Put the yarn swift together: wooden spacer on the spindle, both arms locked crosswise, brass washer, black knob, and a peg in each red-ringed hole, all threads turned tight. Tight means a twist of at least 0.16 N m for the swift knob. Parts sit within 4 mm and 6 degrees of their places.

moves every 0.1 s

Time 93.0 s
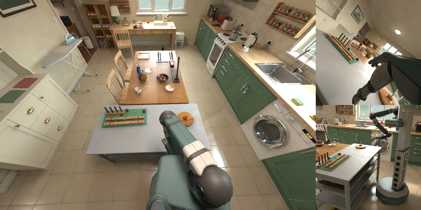C553 R511730315478588542469453582096t515488623i521606624m504606625e510634328 E512553

hold
B500500501
B500500505
B500500511
B500500517
B500500522
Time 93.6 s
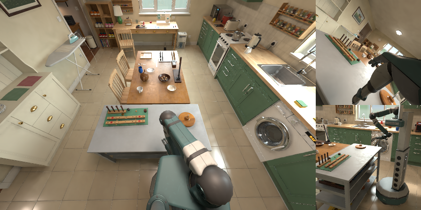C553 R511730315478588542469453582096t515488623i521606624m504606625e510634328 E512553

B500500527
B500500532
B500500537
B500500542
B500500547
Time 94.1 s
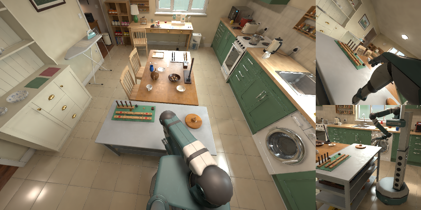C553 R511730315478588542469453582096t515488623i521606624m504606625e509634327 E512553

B500500551
B500500556
B500500560
R499500500 B500500564
B500500567
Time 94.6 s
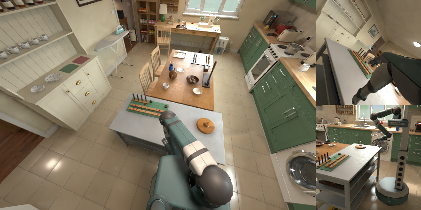C553 R511730315478588542468453582096t515488623i521606624m504606625e510634328 E512553

B500500571
R500500499 B500500574
B500500577
R500500499500500500500 B500500579
B500500581
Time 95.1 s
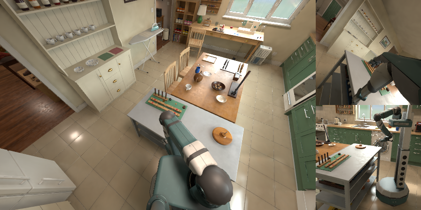C553 R511731314478588542468453582096t515488623i521606624m504606625e510634327 E512553

B500500584
B500500587
B500500588
B500500589
B500500589
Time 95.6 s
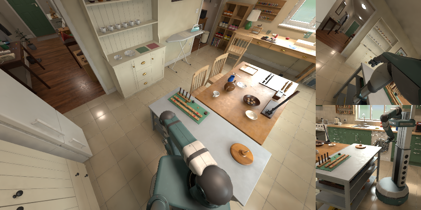C553 R511731314478588542468453582096t515488623i521606624m504606625e510634327 E512553

B500500590
B500500590
B500500590
B500500589
B500500588
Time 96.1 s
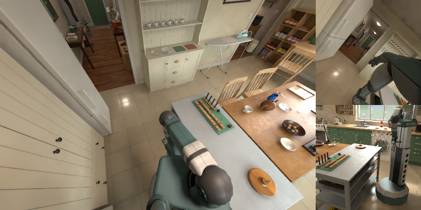C553 R511731314478588542468453582096t515488623i521606624m504606625e510634327 E512553

B500500586
B500500585
B500500584
B500500581
B500500579
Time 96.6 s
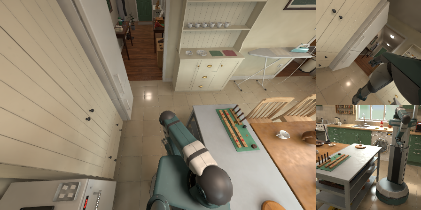C553 R511731314478588542468453582096t515488623i521606624m504606625e510634327 E512553

B500500575
B500500573
B500500569
B500500565
B500500562
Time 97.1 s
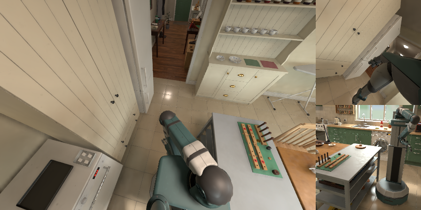C553 R511731314478588542468453582096t515488623i521606624m504606625e510634327 E512553

B500500558
B500500553
B500500548
B500500544
B500500539
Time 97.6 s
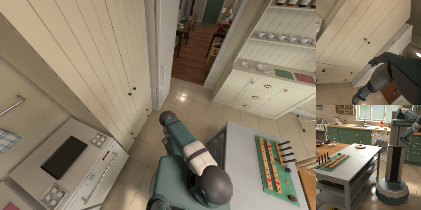C553 R511731314478588542468453582096t515488623i521606624m504606625e510634327 E512553

B500500535
R501500501 B500500529
B500500524
B500500518
B500500513
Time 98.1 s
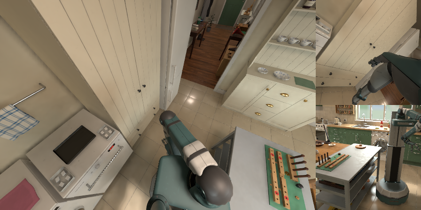C553 R511731315478588542468453582096t515488623i521606624m504606625e510634328 E512553

B500500508
B502500503
B512500500
B527500499
B543500500
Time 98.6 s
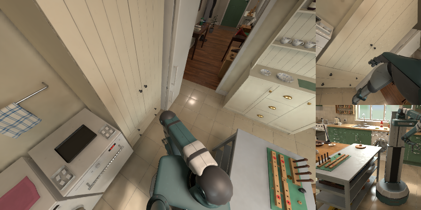C553 R511730316478588542468453582096t515488623i521606624m504606625e511634331 E512553

B552500500
B553500499
B547500499
B535500500
R500499498 B518500500
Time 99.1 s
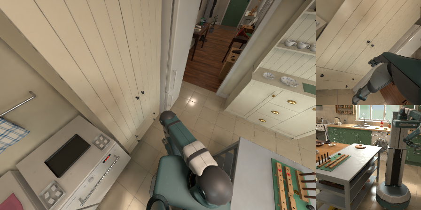C553 R511731314478588542468453582096t515488623i521606624m504606625e510634327 E512553

B505500498
B501500493
B502500487
B504500480
B505500474
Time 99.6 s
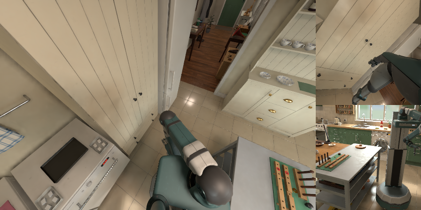C553 R511730314478588542468453582096t515488623i521606624m504606625e510634327 E512553

R501500500 B506500468
B507500463
R501500500500500500500 B509500457
B510500452
B511499446
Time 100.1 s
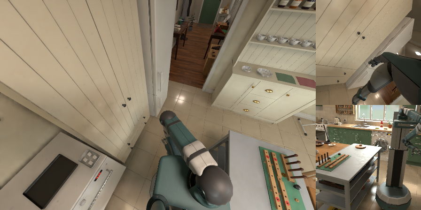C553 R511730315478588542469453582096t515488623i521606624m504606625e512634329 E512553

B512499442
B512499438
B513499434
B514499429
B515499426
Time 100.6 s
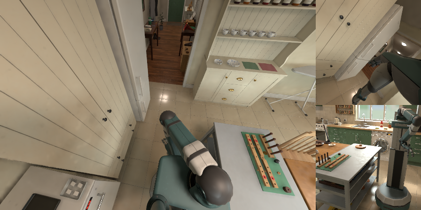C553 R511730315478588542469453582096t515488623i521606624m504606625e510634328 E512553

R501500501 B516499422
B517499419
B517499417
B517498415
B517498414
